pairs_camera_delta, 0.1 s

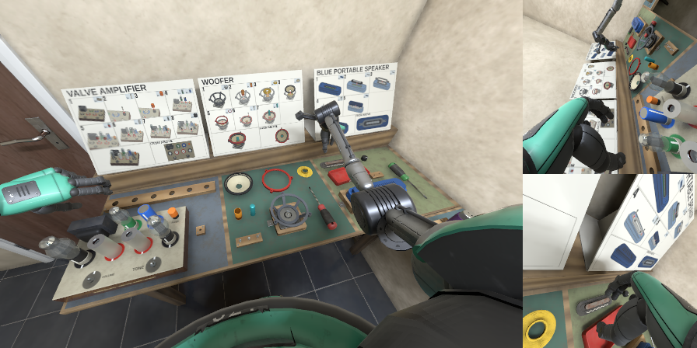R 284 -120 749, 17 74 65, 52 -63 58, 46, tips 15 16 124, 23 77 125, 6 78 125, -10 40 67, -22 39 60. L -425 58 434, -7 18 98, -84 52 -15, 60, tips 15 -9 125, 23 -84 125, 7 -84 125, -10 -40 66, -21 -38 59. Base. Head -14 46. Camera 602, 1 -68 -74

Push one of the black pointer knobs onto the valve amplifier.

R: position x=+0 y=+0 z=+0 grip=+1 thumb thumb_x=+0 thumb_y=+0 thumb_z=+0 index index_x=+0 index_y=+0 index_z=+0 middle middle_x=+0 middle_y=+0 middle_z=+0 ring ring_x=+0 ring_y=+0 ring_z=+0 little little_x=+1 little_y=+0 little_z=-1 | L: position x=+0 y=+0 z=-1 grip=-1 thumb thumb_x=+0 thumb_y=+0 thumb_z=+0 index index_x=+0 index_y=+0 index_z=+0 middle middle_x=+0 middle_y=+0 middle_z=+0 ring ring_x=+0 ring_y=+0 ring_z=+0 little little_x=+1 little_y=+0 little_z=-1 | base forward=-1 left=-54 turn_left=-0.1 | head pan=-0.1 tilt=-0.1
